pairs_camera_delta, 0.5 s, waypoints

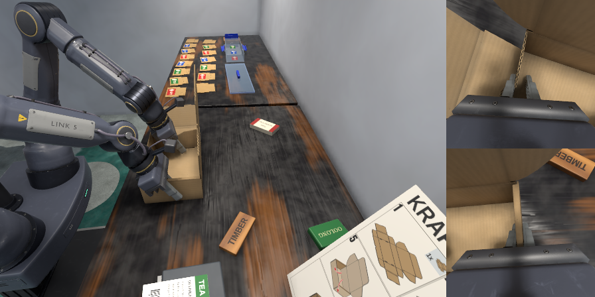R -126 122 661, 48 66 57, 10 61 -79, 9. L -146 -5 840, 41 62 67, 33 58 -74, 21. Base. Camera 1307, -2 -79 -61

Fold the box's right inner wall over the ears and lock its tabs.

R: position x=+1 y=+0 z=+1 rotation rx=-0.1 ry=+0.3 rz=-0.6 grip=-1 | L: position x=+0 y=-30 z=-17 rotation rx=-0.1 ry=+0.2 rz=-0.4 grip=+1 | base forward=+0 left=+0 turn_left=+0.0
